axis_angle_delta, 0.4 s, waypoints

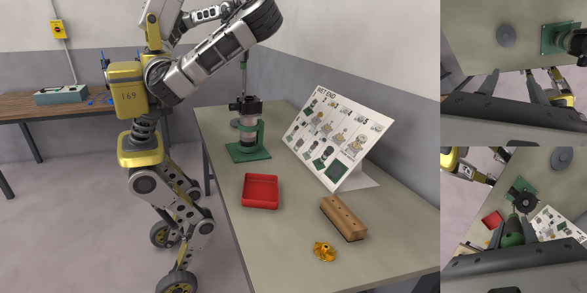R 344 -75 422, 0 0 -100, 72 70 -1, 33. L 392 210 368, 0 -1 -100, -45 -89 1, 58. Base. Camera -27 -910 565, 27 83 -49, 95 -32 -2

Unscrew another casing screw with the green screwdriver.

right position: 0.3 1.8 0.2; rotation: -0.01 -0.01 -1.00 43.9; gripper: 2.3
left position: 0.0 -0.1 0.0; rotation: 0.45 -0.29 0.85 0.7
base: 0.0 0.0 0.0
